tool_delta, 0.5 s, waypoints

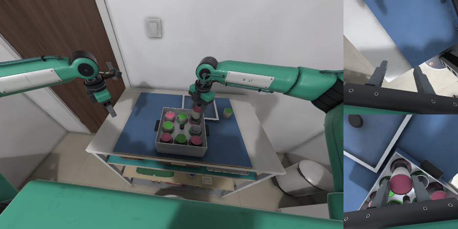R 131 409 410, 0 100 -1, 62 0 -79, 47. L -278 373 368, 1 100 0, 62 0 -78, 56. Base. Camera 567, 0 74 67, 100 0 0

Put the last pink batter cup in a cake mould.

R500499553500500500497 L500500500500500500500 B500500500
